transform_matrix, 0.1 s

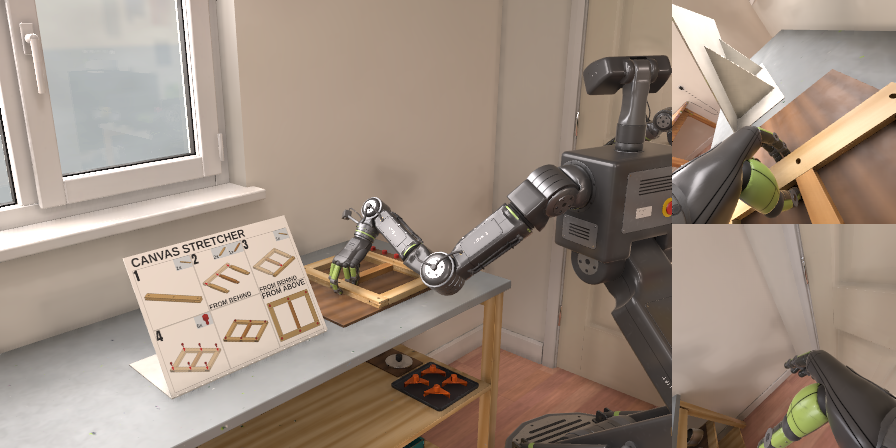R 419 -353 288, 35 71 -61, 80 -57 -21, 96, tips 15 -12 123, 21 106 124, 4 106 125, -13 107 122, -28 104 102. L 422 564 23, 0 0 -100, 29 -96 0, 43, tips 15 -18 124, 24 -75 126, 6 -75 125, -10 -42 57, -22 -41 51. Base. Camera -1043 1278 712, 86 -41 -30, -43 -90 -2
right matrix: 0.494 0.797 0.349 0.419 0.415 -0.568 0.711 -0.353 0.764 -0.206 -0.611 0.288; gripper: 0.096; thumb: 0.015 -0.012 0.123; index: 0.021 0.106 0.124; middle: 0.004 0.106 0.125; ring: -0.013 0.107 0.122; little: -0.028 0.104 0.102
left matrix: 0.958 0.287 0.005 0.422 0.287 -0.958 -0.001 0.564 0.005 0.002 -1.000 0.023; gripper: 0.043; thumb: 0.015 -0.018 0.124; index: 0.024 -0.075 0.126; middle: 0.006 -0.075 0.125; ring: -0.010 -0.042 0.057; little: -0.022 -0.041 0.051
base: 0.000 0.000 0.000

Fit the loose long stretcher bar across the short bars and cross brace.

right matrix: 0.493 0.797 0.349 0.419 0.415 -0.568 0.710 -0.353 0.765 -0.206 -0.611 0.289
left matrix: 0.958 0.288 0.006 0.422 0.288 -0.958 0.000 0.565 0.006 0.001 -1.000 0.023; gripper: 0.048; thumb: 0.015 -0.015 0.124; index: 0.024 -0.079 0.126; middle: 0.006 -0.078 0.125; ring: -0.010 -0.041 0.062; little: -0.021 -0.039 0.056
